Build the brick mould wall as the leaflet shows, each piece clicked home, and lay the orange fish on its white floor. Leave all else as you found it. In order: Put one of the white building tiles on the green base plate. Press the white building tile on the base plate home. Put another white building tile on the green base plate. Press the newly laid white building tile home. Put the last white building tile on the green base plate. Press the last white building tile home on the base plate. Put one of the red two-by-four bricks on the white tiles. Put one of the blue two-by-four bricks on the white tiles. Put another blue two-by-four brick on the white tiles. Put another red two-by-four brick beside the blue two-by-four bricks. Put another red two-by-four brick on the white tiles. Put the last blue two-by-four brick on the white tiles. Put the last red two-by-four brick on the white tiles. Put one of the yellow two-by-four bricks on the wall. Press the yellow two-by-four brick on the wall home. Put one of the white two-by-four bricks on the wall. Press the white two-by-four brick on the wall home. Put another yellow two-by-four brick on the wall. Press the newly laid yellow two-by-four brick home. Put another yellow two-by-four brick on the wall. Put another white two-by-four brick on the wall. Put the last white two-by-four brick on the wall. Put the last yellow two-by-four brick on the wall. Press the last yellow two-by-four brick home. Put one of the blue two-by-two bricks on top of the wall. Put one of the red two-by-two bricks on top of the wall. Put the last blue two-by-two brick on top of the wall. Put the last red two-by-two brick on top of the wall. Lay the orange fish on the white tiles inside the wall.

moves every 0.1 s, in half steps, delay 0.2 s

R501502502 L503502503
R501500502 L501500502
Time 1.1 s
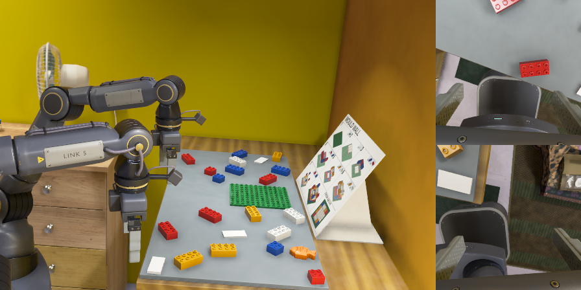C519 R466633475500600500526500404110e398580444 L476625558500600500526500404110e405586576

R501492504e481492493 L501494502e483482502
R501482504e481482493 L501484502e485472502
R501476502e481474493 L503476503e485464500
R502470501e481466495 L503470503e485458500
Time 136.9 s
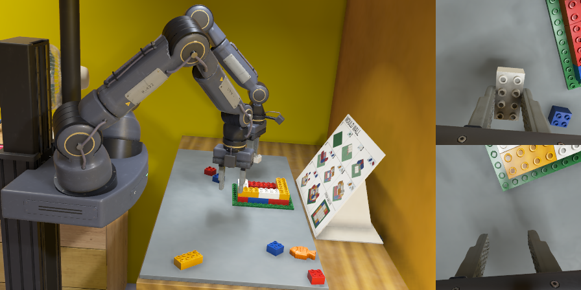C519 R521644579501600500595500468048e485533535 L543644654500600500459500409031e487530655

R463502399500524500500 L530500406498462499500
R463502399500524500500 L529504410498464499500
R465502401498524499500 L520510433500474500500
R465502401498526499500 L513514454500482500500
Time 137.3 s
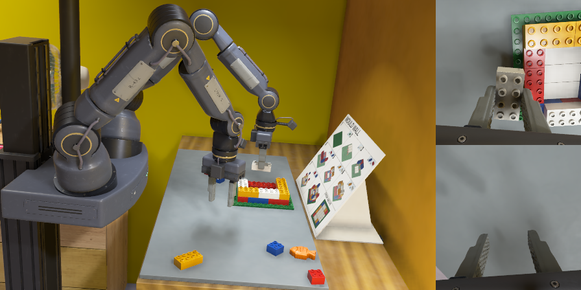C519 R513644556500600501587500451048e478527523 L550644633500600500486500401031e492532641

R465500401499526502500 L506510479
R465500401499524502500
R464502403500524500500
R466506406500524500500
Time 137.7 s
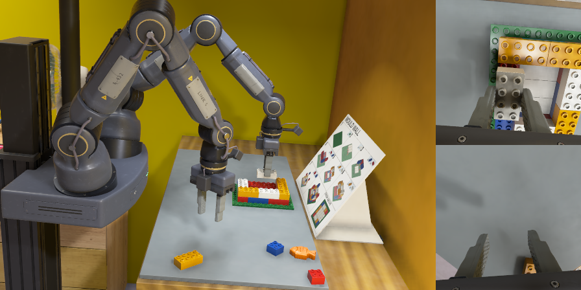C519 R506644534500600500576500435048e469522512 L553646625500600500497500400031e496535633

R469518415498522499500 L498502501500498500500
R476532429498518499500
R484540458500510500500
R492542483
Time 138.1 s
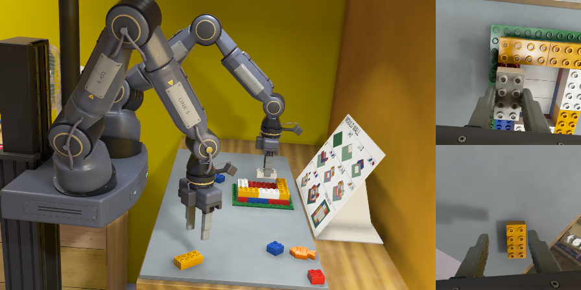C519 R499647514501600500563500423048e461521503 L553646625500600500498500400031e496535633

R497526497
hold
L498500499
L498500499
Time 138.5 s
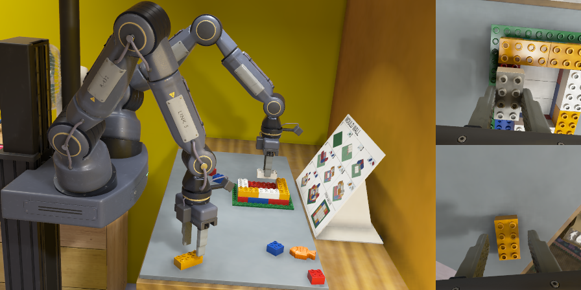C519 R498653510500600500561500421048e465525501 L553647625500600500498500400031e496535633

hold
hold
L497502503
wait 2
L499502502
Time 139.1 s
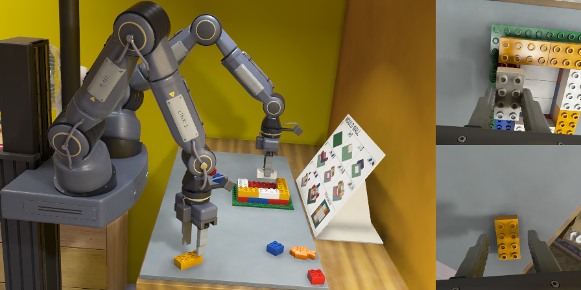C519 R498653510500600500561500421048e465525501 L552647625500600500498500400031e496535633

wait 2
L498508499
L500516500
L500520500
L500522500
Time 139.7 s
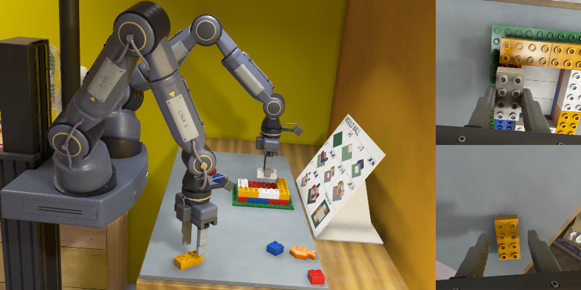C519 R498653510500600500561500421048e465525501 L553647625500600500498500400031e496536633

L500518500
L500514500
L498514499
L498514499
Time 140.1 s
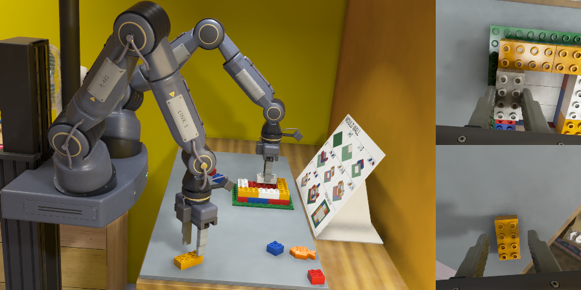C519 R498653510500600500561500421048e465525501 L553651625500600500498500400031e498538633

L498514499
L499516502
L499520502
L498522501
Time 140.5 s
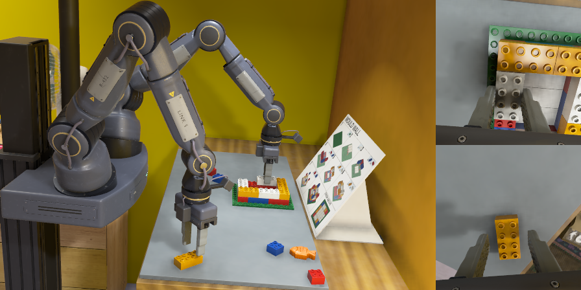C519 R498653510500600500561500421048e465524501 L553653625500600500498500400031e499539633

L498522501
hold
hold
R499514502 L498510501
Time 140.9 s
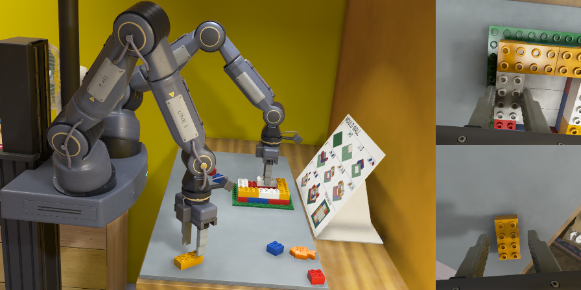C519 R498653510500600500561500421048e466525501 L553654625500600500498500400031e499540633

R499526504 L498502501500500500510
R499530504 L498500501
R498526501500500500470
R498516501
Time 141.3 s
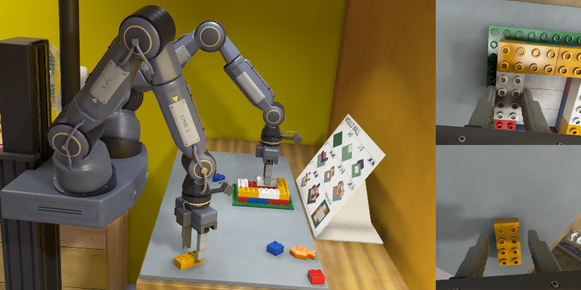C519 R498657511500600500561500421048e468526501 L553654625500600500498500400031e499540633

R498510501 L498500499
hold
hold
hold
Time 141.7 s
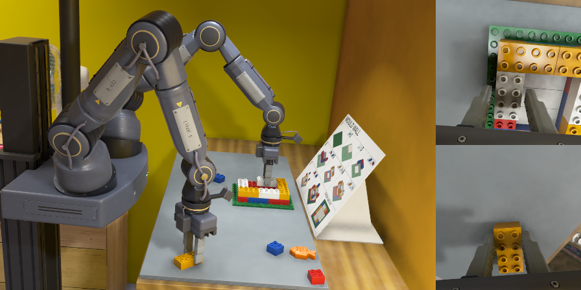C519 R498660511500600500561500421031e472529502 L553653625500600500498500400041e499539633

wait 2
R499482502 L499480502
R500462506500502500500 L497460503
R503444519500504500500 L489446509501504498500
R510438538500506500500 L478448519500508500500
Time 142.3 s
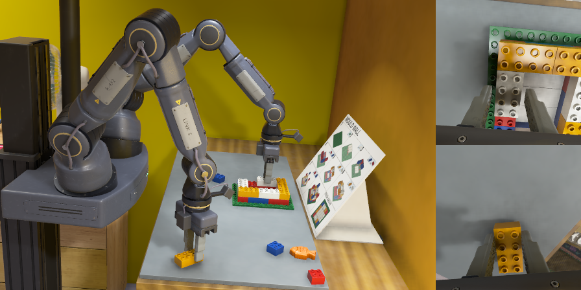C519 R498657511500600500561500421031e470528502 L553650625500600500498500400041e498539633

R521452562500510500500 L458466538500514500500
R528474580500514500500 L437490557500520500500
R532488594500516500500 L425500569500524500500
R535496599500516500500 L423500570500526500500
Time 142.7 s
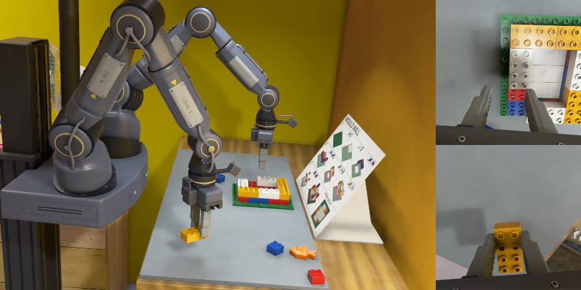C519 R502645521500600500556500417031e463521505 L547641631500600500490500401041e491530637

R535502601500516500500 L420500572500528500500
R535504601500516500500 L420502572500528500500
R534502596501516498500 L423502570500526500500
R533502598501518498500 L421502570501526502500
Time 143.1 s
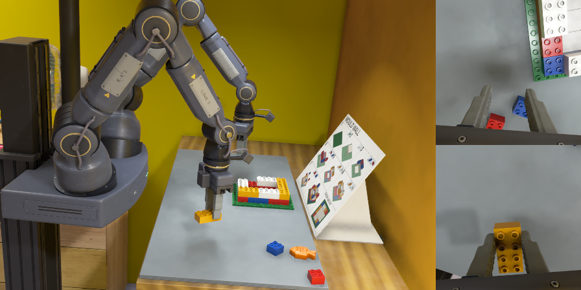C519 R510644543500600499545500411031e470522518 L530641647501600500470500405041e481523649

R533502598500518500500 L423502568501526502500
R534502596502516501500 L429504564500524500500
R536502597502516499500 L446510547500518500500
R534500596501516498500 L465514528502512501500
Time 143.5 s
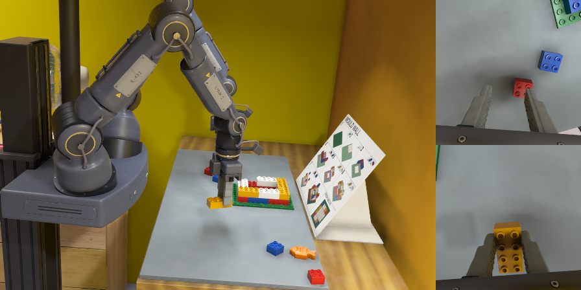C519 R517644565500600499533499406031e477526533 L513641662500600500452500412041e470520659

R534502596500516500500 L482510512
R534502594501516498500
R534502594501516498500
R534500596502516499500
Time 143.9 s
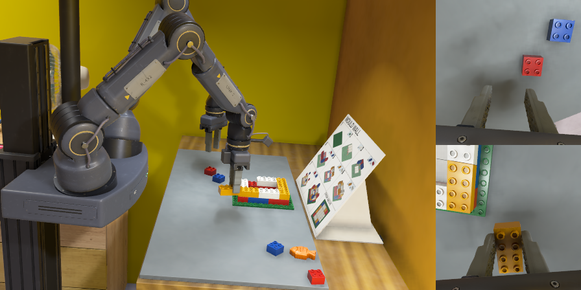C519 R525645586500600499521499402031e482532548 L507643668500600500445500416041e466519663

R532500594502516499500
R533502592500516500500
R533502592500516500500
R531504585501514498500
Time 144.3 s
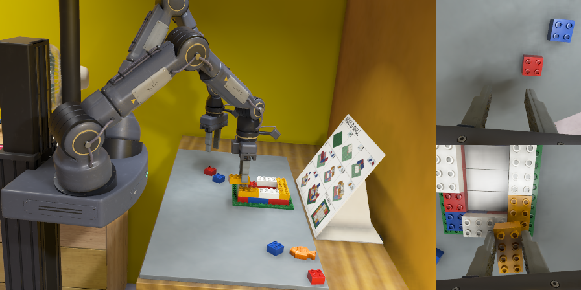C519 R533644608500600500509500400031e485541562 L507643668500600500445500416041e465519663

R524508565502510499500
R514512541502508499500
R507510519
R501504504
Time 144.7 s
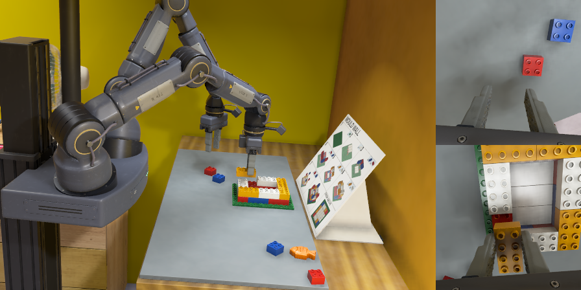C519 R539646624500600500499500400031e487555575 L507643668500600500445500416041e465519663

hold
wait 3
R499500496
hold
hold
